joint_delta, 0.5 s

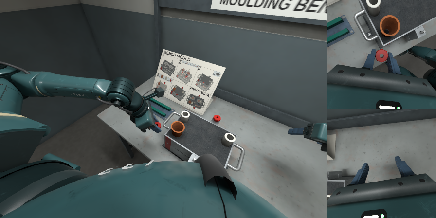R joints 75 85 -84 123 -125 61 55, 459 -383 213, 57 -9 -82, -14 -99 1, 73. L joints 79 63 -91 139 -110 64 21, 342 137 192, 23 -35 -91, -84 -54 -1, 32. Torso joints 435. Base. Camera 104 26 581, 63 22 -74, 33 -95 0

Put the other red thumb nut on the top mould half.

R499500499500499498501500 L512250486479468550586468 T501 B500500500
